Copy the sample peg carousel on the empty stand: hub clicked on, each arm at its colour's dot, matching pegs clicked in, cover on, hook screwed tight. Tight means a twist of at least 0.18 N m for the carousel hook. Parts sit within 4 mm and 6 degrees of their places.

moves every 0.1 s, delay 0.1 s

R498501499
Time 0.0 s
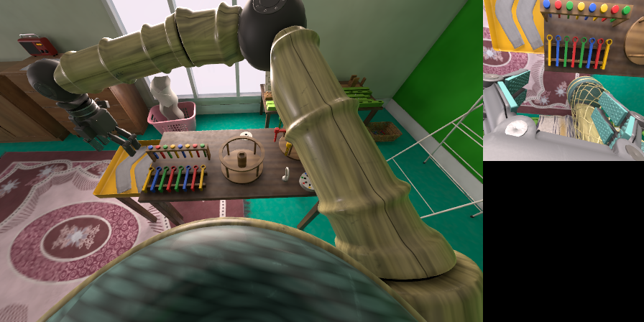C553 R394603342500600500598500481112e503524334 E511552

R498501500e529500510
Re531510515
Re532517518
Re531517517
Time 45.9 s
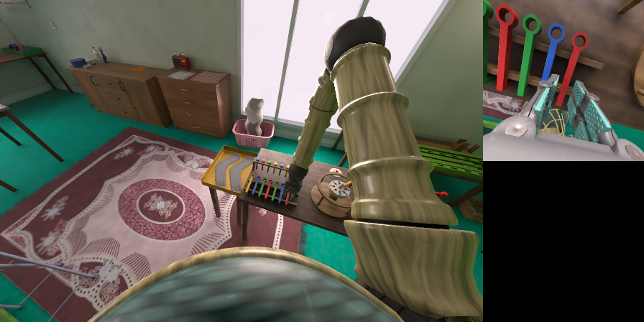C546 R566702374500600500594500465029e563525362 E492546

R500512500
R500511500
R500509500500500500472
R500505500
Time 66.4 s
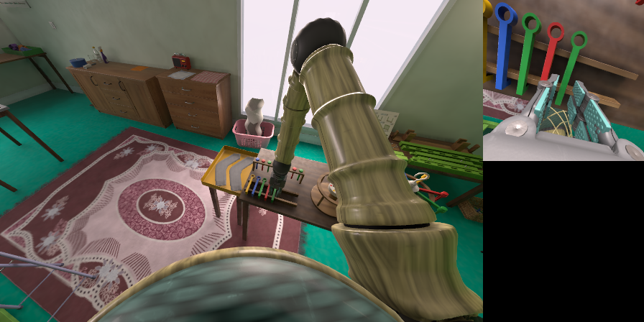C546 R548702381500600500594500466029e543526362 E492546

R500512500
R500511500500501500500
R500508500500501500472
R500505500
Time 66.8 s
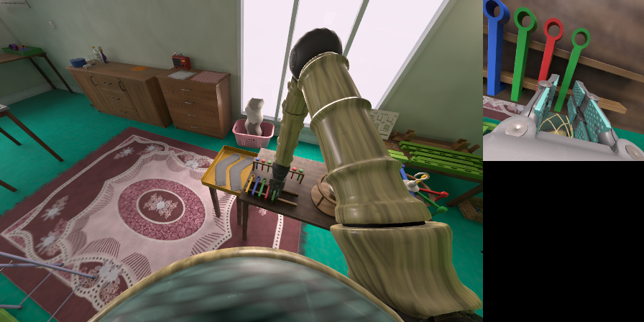C546 R548706381500600500594500465029e543531364 E492546

hold
hold
R500500500
R500493500
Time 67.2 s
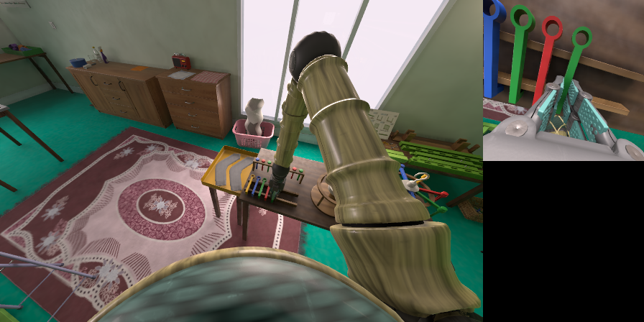C546 R548707381500600500593500464011e543532364 E492546

R500483500
R500467499
R500453499
R500444500
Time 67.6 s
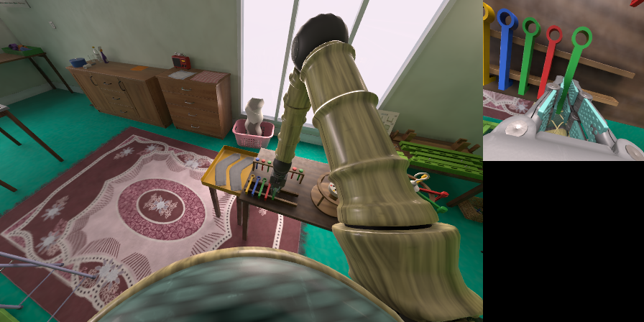C546 R548697381500600500593500464011e542524361 E492546

R502443500500499500500e482447467
R513446501499496500500e491452468
R525452503499492500500
R542467506499488500500
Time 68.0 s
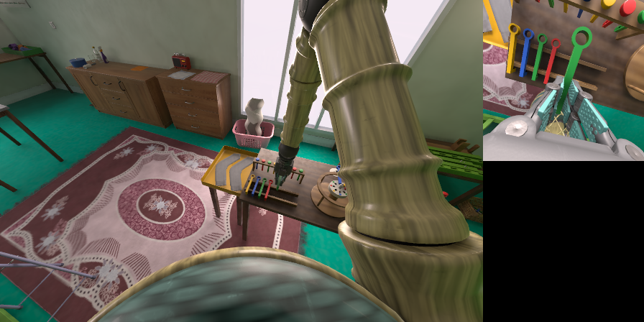C546 R552672381500600500595500468011e539503349 E492546

R554483508500485499500
R559495510500483499500
R559499510500483499500
R559501508500483499500
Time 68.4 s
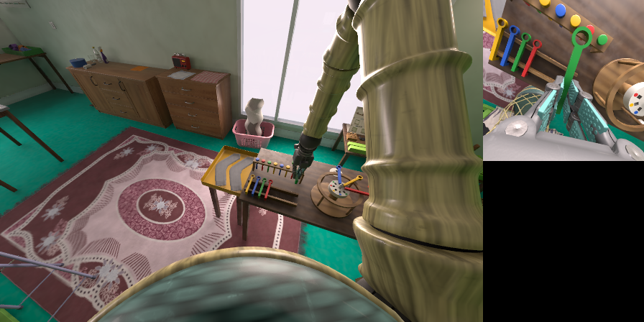C546 R574665385500600500600500491011e555496344 E492546

R559501508500483499500
R559501508500483499500
R560500508500483499500
R559500508500484499500e544506491
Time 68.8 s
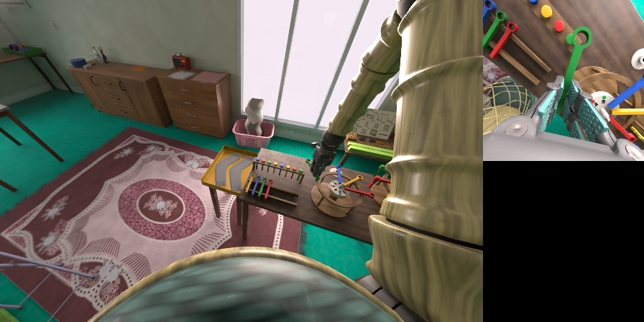C546 R597665388500600500599500514011e578498343 E492546

R557502508500484499500e542508492
R549512507500486499500e538515497
R538522506501489500500e532521501
R521525504501494499500e519519504
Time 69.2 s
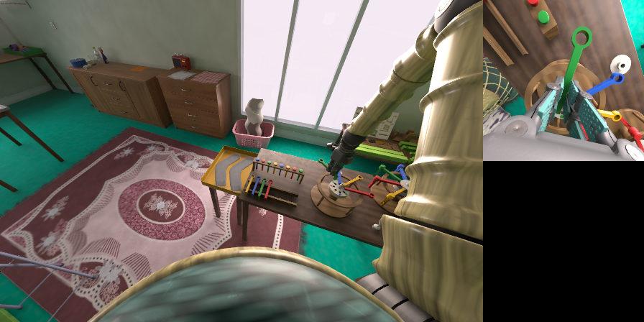C546 R623669392499600499592501538011e597504341 E492546

R506520502501498499500e507513505
R499512499
R497505499
R498503499500500500500
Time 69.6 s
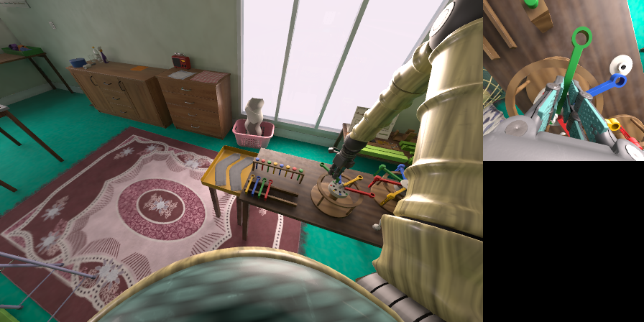C546 R627676392500600500591500542011e603511343 E492546

R499503500
R499502501
hold
hold
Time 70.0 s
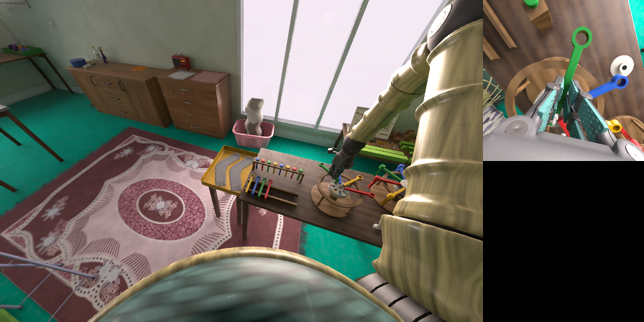C546 R627677392500600500591500542011e602512344 E492546

hold
R499503499
R500507499500499500500
R500509499
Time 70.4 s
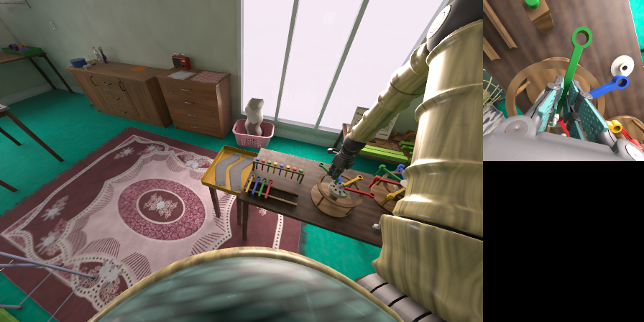C546 R627677392500600500591500542011e603512344 E492546

R499510500
R499511500
R499512500
R499511500
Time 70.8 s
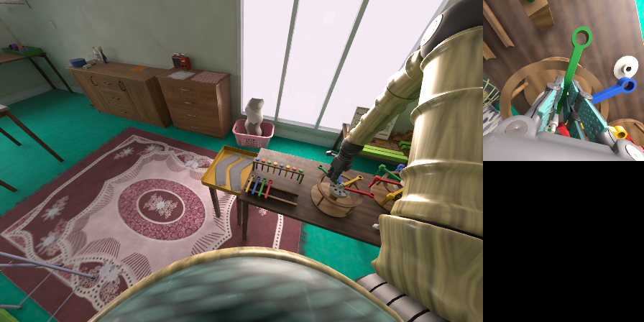C546 R627682392500600500590500543011e603515346 E492546

R499508500
hold
hold
R499504500500500500513
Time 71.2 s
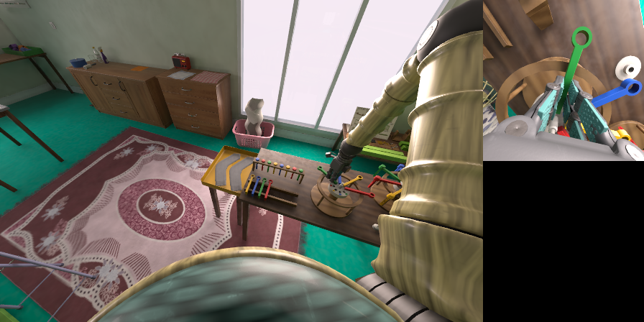C546 R627684393500600500590500543011e604518347 E492546

hold
hold
hold
R499498500
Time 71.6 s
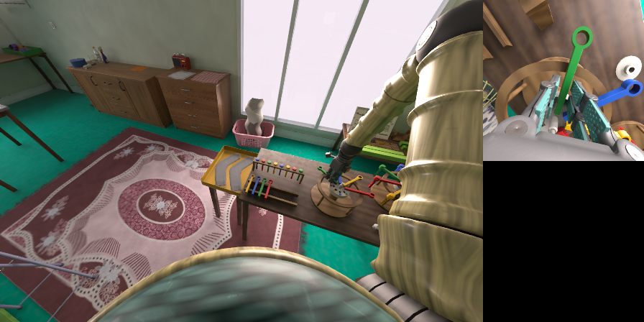C546 R627684392500600500590500543024e604518347 E492546

R499490500
R497477499501501500500
R492465498500503500500
R477468496500506500504
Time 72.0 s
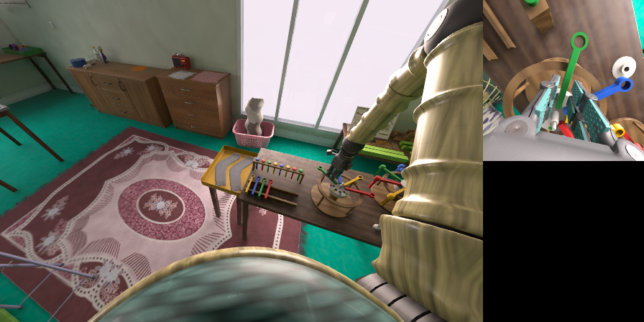C546 R626677392500600500591500542025e603513344 E492546

R456483495500511500500
R442497495500514500500
R439501496499515500500
R439501495499516501500
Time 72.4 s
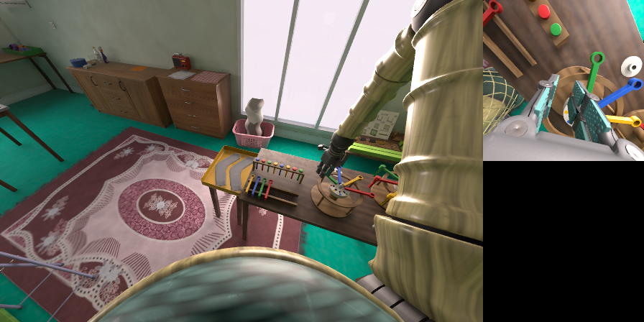C546 R607670390500600501597499526029e589504344 E492546

R439501493500515501500
R439501493500515500500
R438501494500515501500
R437501495500515501500
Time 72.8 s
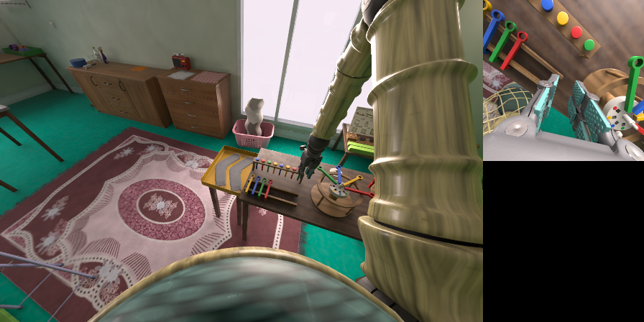C546 R580670388501600500600499502029e566501348 E492546

R439501494500515501500e444495497
R440503494500515501500e444498496
R440508494500515501500e448502497
R447521495500513501500e458513503
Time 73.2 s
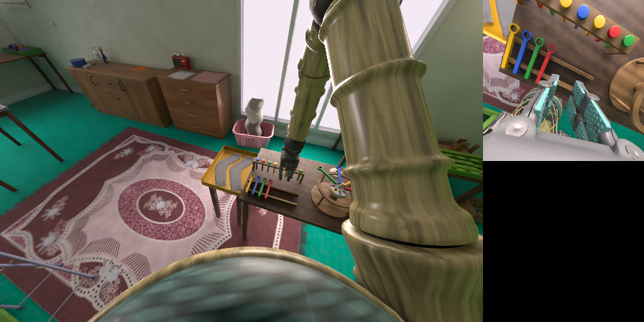C546 R554671386500600500598500479029e542501347 E492546

R460538497500510500500e474527513
R476551499500506501500e491537522
R489556500500503501500e505542526
R498548500e512537522
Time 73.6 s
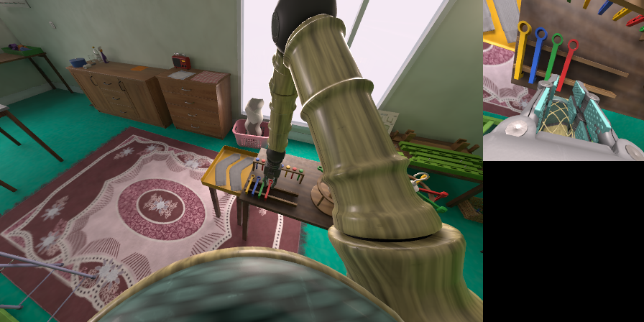C546 R539688384500600500594500466029e528513353 E492546

R501534499e512526515
R501519500e508513508
R500509500e505504503
R500504500e503499500
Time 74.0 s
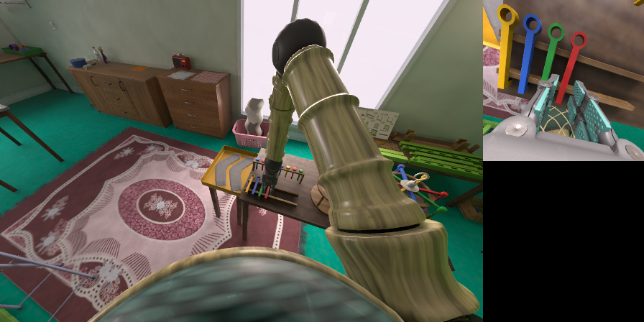C546 R538701384500600500594500466029e531526360 E492546

R501503499e502498499
Re501497499
hold
R500500500
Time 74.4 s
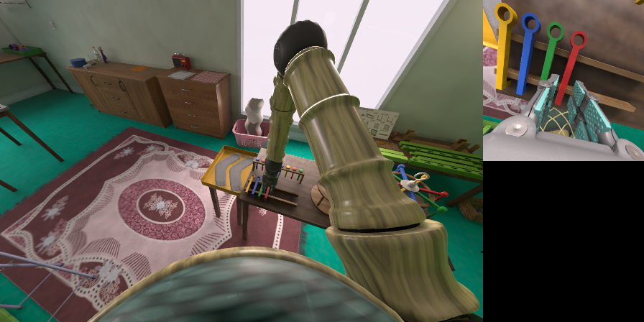C546 R539701384500600500594500466029e532527361 E492546

hold
R500501500
R500505501
R500509502500501500500
R499512502
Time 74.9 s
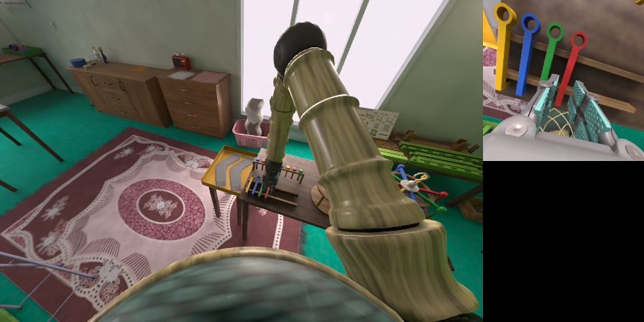C546 R539703384500600500594500466029e532527361 E492546

R499512501
R500510500
R500508500500500500472
R499505500
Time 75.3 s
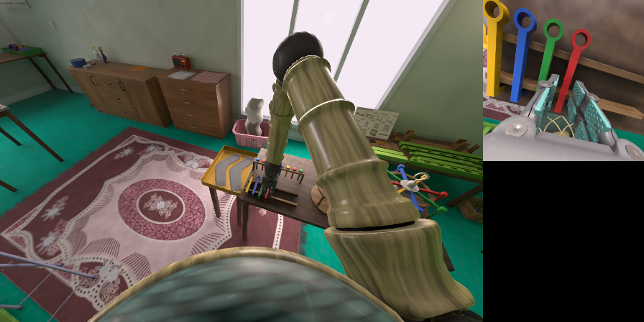C546 R539707385500600500594500465028e533532363 E492546

hold
hold
R500499500
R500493500
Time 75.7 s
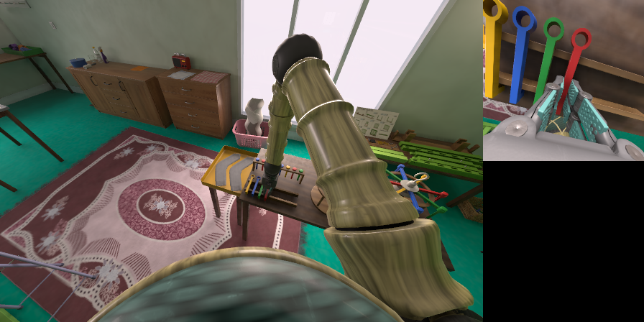C546 R538708385500600500594500465011e533533363 E492546

R500483500
R500467500
R500453499
R501444499
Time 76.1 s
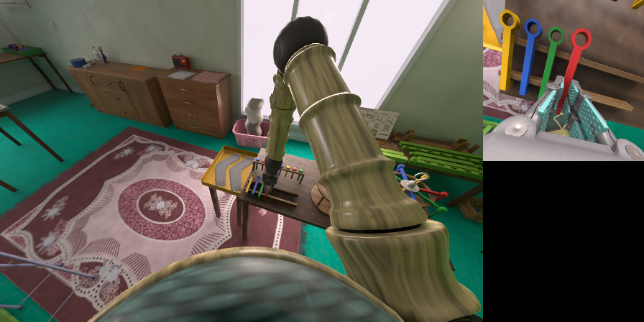C546 R538697385500600500594500465011e532525360 E492546

R504443499499499500500
R515446500499493500500e499452469
R527453500500485500500e514458473
R542468499500476500500e536469483
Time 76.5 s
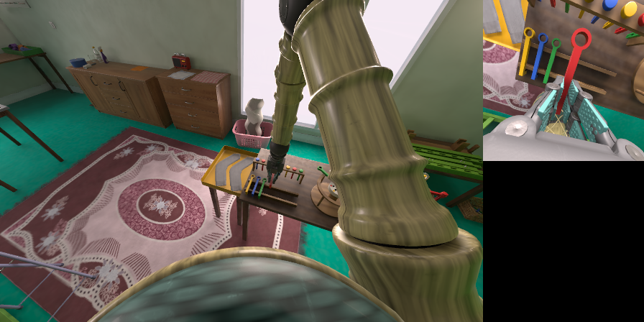C546 R543672385500600500596500472011e530504348 E492546

R553483499499470499500e551481492
R559495499499467499500e560490497
R561500500500466499500e561495497
R560501499500467499500
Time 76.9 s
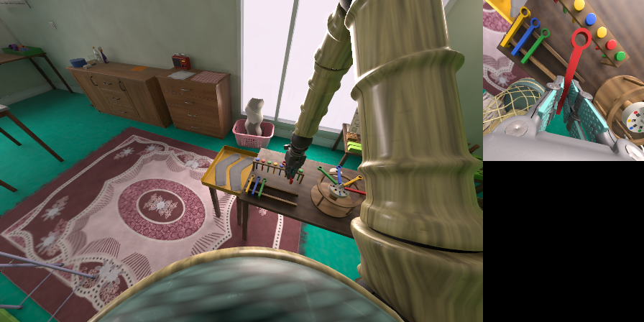C546 R565665384499600500598501518011e551496344 E492546

R559500499500467499500
R560500498500466499500
R561500499500466499500
R560501499500467499500
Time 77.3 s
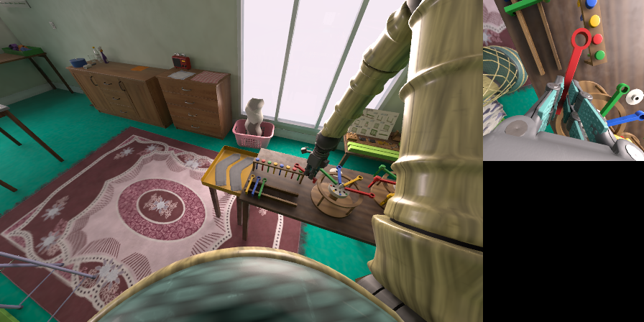C546 R592665384499600500577501564011e579496341 E492546

R558503499500468499500
R550512499501472499500
R538522499501478499500
R520525500500488499500
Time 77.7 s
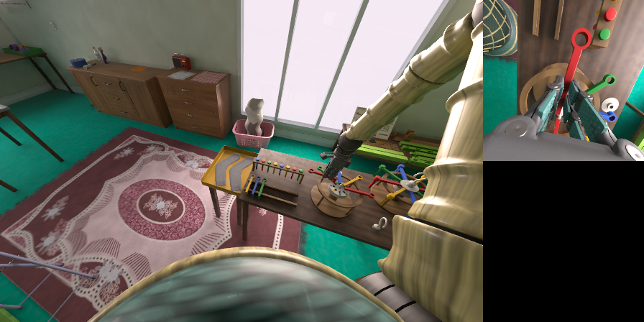C546 R615669384499600500541500591011e605501335 E492546

R505521500500496499500
R499512500
R498505499
R498502499
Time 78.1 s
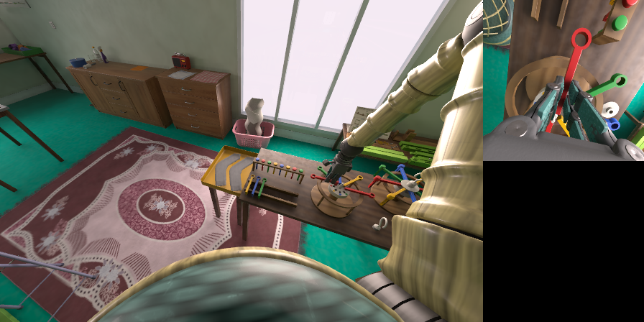C546 R619676383500600500534500594011e611508337 E492546

R499503500
R499503501
hold
hold
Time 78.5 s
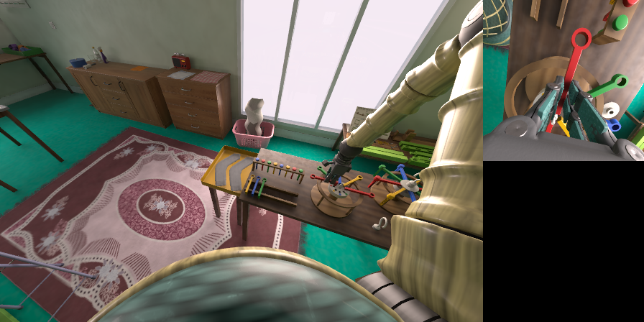C546 R618677383500600500534500594011e610509337 E492546

hold
R498503499
R498506499
R498508499
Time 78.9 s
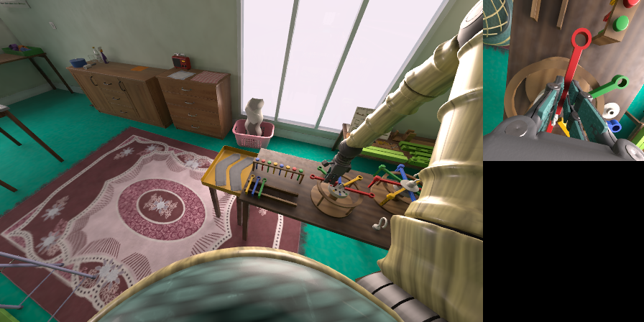C546 R618678383500600500534500594011e610509338 E492546

R499509499
R499511499
R499513500
R499512500
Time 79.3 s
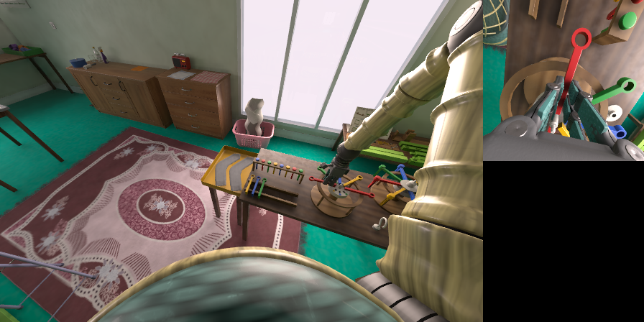C546 R618682383500600500534500594011e610512340 E492546

R499508500
R499505500
hold
hold
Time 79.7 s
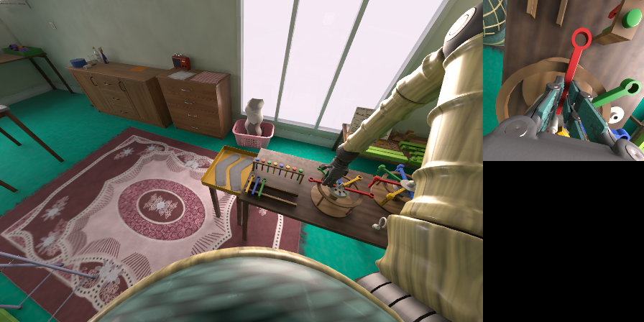C546 R618684384500600500534500594011e611514342 E492546

R499503500
R499502500500500500513
R499501500
hold
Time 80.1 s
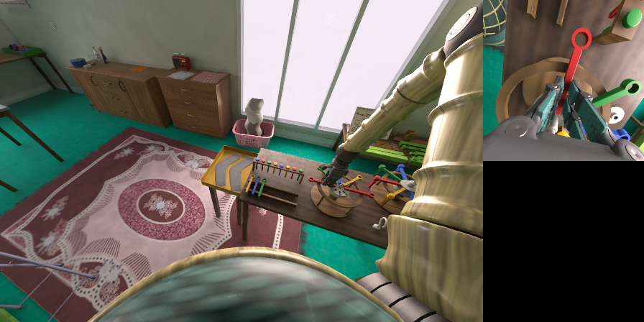C546 R618684383500600500534500594018e611514341 E492546

hold
R500499499
R500492499
R499483499500501500500
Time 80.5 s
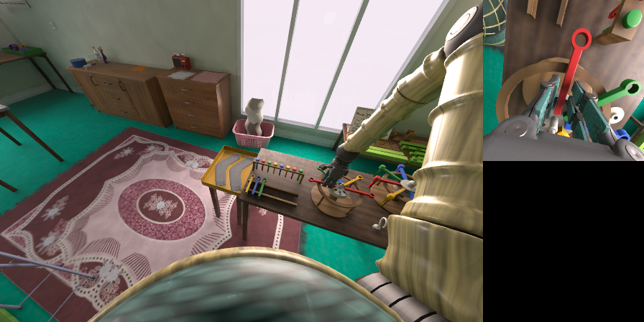C546 R618683383500600500534500594025e611514341 E492546

R493472500500504500500
R483467500500508500504
R464477502500517500500e460474501
R446492503500526500500
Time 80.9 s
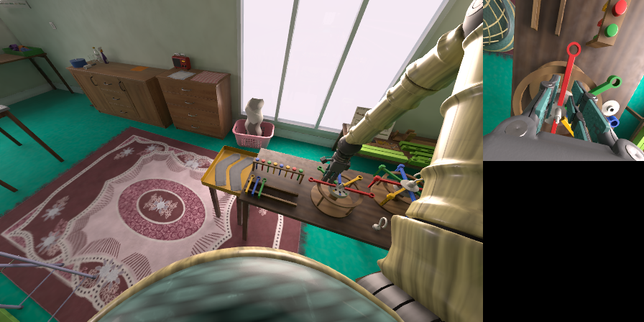C546 R613671383500600501543499590027e607505337 E492546

R438501504499530500500
R438501504499530501500
R439501502500530501500
R440501501500530501500
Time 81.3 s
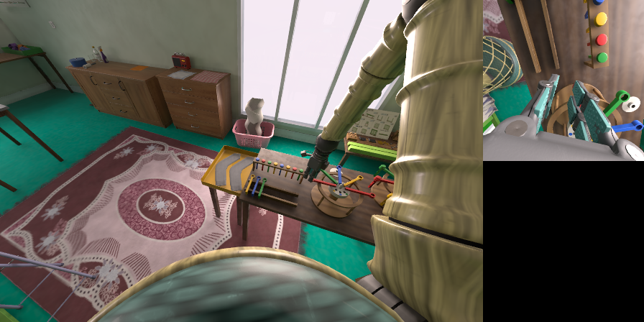C546 R587670385500600500578500563028e582500343 E492546

R438501503500530501500
R437501504500530501500
R438501504500531501500
R439502503500530501500
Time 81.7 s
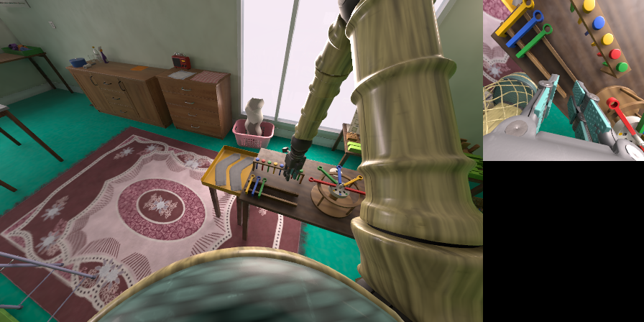C546 R560670386500600500598500521028e555500347 E492546

R440506503500529501500
R443513503500528501500
R454529502500523501500
R467544502500517501500
